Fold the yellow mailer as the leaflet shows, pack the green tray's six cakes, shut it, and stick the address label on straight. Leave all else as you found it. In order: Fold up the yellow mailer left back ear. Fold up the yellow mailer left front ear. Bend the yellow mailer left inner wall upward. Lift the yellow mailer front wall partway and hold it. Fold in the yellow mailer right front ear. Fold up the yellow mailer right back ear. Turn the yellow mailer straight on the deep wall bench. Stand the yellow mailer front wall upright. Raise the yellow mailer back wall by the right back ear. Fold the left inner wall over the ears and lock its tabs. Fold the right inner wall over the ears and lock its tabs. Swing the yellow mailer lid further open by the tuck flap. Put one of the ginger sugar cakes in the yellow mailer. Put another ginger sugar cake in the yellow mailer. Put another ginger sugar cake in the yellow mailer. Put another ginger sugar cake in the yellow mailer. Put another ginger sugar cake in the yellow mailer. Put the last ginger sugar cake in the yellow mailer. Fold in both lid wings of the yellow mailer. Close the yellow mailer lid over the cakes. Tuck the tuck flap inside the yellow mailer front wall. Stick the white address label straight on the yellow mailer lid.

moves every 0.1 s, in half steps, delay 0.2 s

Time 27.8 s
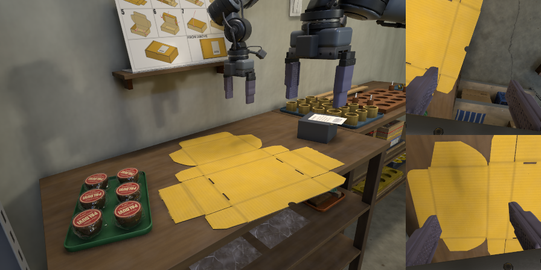C521 R526553460500600500555500416094e546463527 L552534374500600500555500416094e639506369

hold
B500500498
B501502492
B502503484
B503505476
B504506468
B505508460
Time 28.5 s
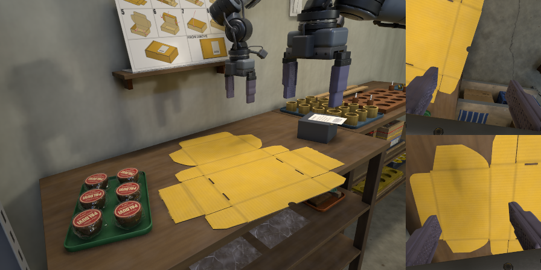C521 R528553462500600500552500415094e549463528 L551534376500600500552500415094e637506368

B506509453
B507510447
B507511441
B508513436
B509513431
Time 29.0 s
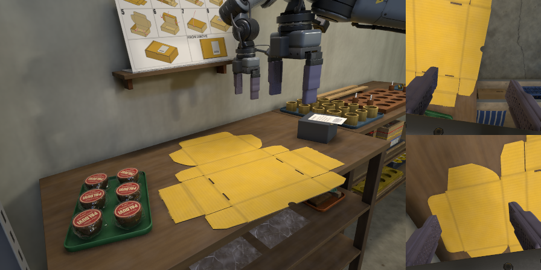C521 R536553475500600500537500407094e566463536 L543534386500600500537500407094e628505363

B509514427
B510515424
B510515421
B511515419
B511515418
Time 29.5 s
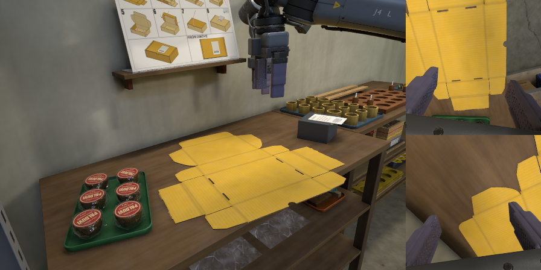C521 R553553491500600500510500400094e598463542 L536534403500600500510500400094e612505359

B511515418
B510515419
B510515420
B510515422
B510515425
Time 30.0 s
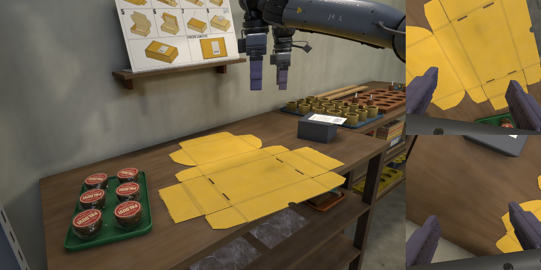C521 R577553504500600500478500402094e635463538 L533534425500600500478500402094e592505360

B509514429
B508513434
B508511439
B507510444
B506509450
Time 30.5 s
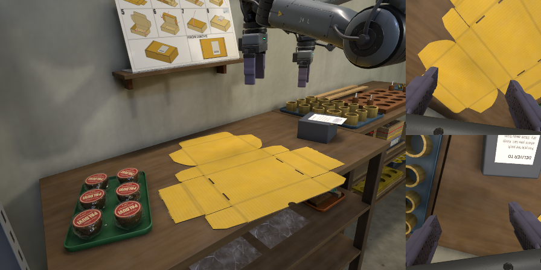C521 R600553508500600500453500412094e666463524 L537534444500600500453500412094e575505365

B505509457
B504507465
B504505473
B503504480
B501503488
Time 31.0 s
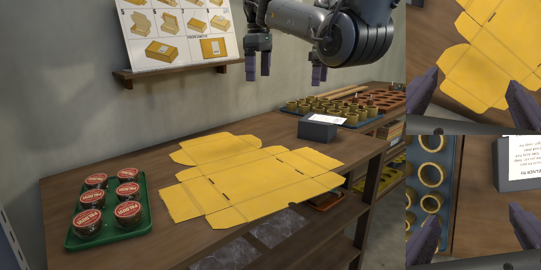C521 R614553507500600500439500421094e684463511 L542534455500600500439500421094e565505371

hold
hold
hold
hold
hold
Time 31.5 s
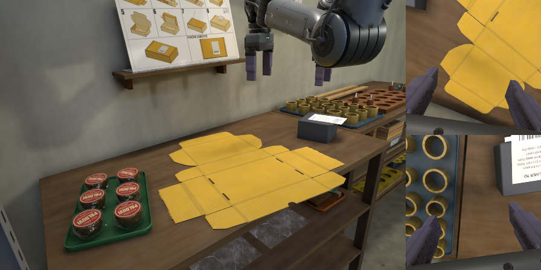C521 R617553507500600500436500423094e687463508 L543534457500600500436500423094e563506373

hold
L496500505502502503500
L487502513505504508500
L474506523509508518500
L463508535513514525500
L457510544516518530500
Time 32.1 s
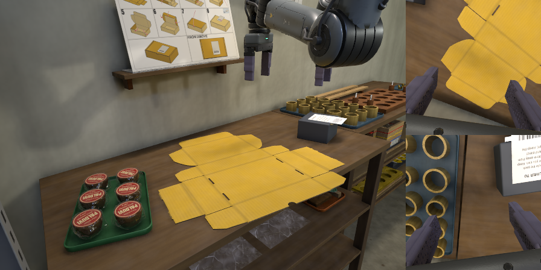C521 R617553507500600500436500423094e687463508 L541535459495600503435499424094e562505372

L451514550521524534500
L448520549522530536500
L448526545523534533500
L447536536520538528500e402466476
L446550515514542522500e394456474
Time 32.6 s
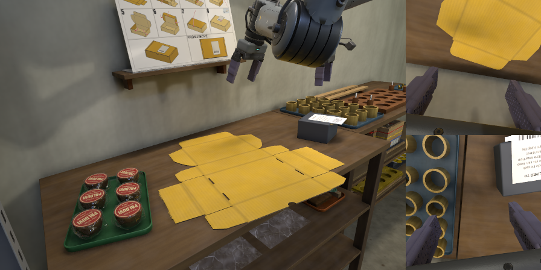C521 R617553507500600500436500423094e687463508 L528539471468592524421488439094e544503369

L438564487507542515500e393448465
L431576458499538506500e401440458
L423580426492534498500e407432457
L412578397483526492500e414428453
L407572370477516486500e425428452
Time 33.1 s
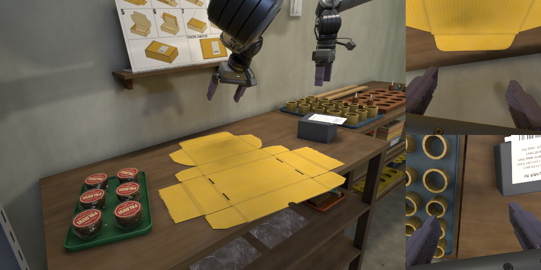C521 R617553507500600500436500423094e687463508 L511555468467585542407479470094e516490361

L407558355474508481500e438428449
L411544346473500479500e449430452
L422528348473494479500e460436454
L436516361476490480500e470446460
L449506381480488484500e479456466
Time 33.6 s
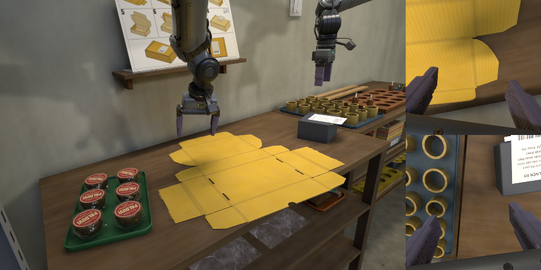C521 R617553507500600500436500423094e687463508 L487571431484596525402489483094e497471348

L462500406484488486500e484464475
L476498435489490490500e490476485
L489500467
L498500489497498499500
hold
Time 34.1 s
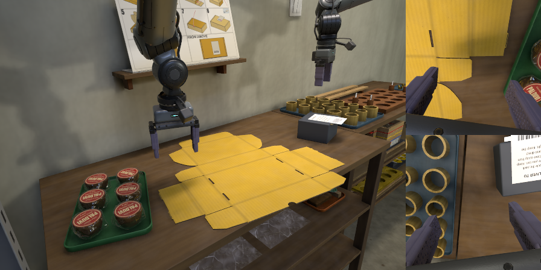C521 R617553507500600500436500423094e687463508 L476572405495599511403498475094e492459339

hold
L499500503
hold
R492504495
R479514485498502504500
R463526471495506508500e485524495
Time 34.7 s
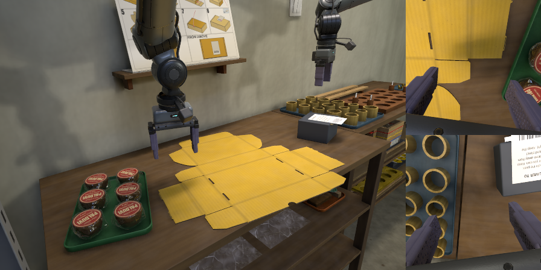C521 R617553507500600500436500423094e687463508 L476572404496599509404498474094e492459338

R447536457495508510500e474534493
R430544445493508511500e464546487
R412548428492510514500e452554483
R398550416492510514500e441558481
R387548403492510517500e430560478
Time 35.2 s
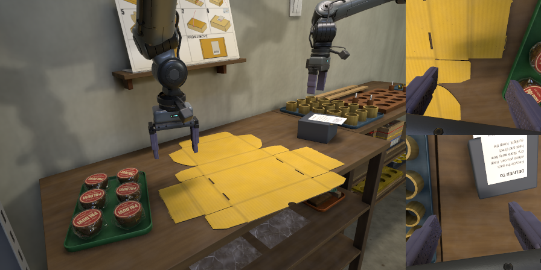C521 R605561497493600496433492426094e681472506 L476572404495599509404498474094e492459338

R378542392493508516500e419558475
R375534383495506515500e406554471
R373524377496504517500e400546468
R379516375498502515500e398538465
R388508377502500515500e395530464
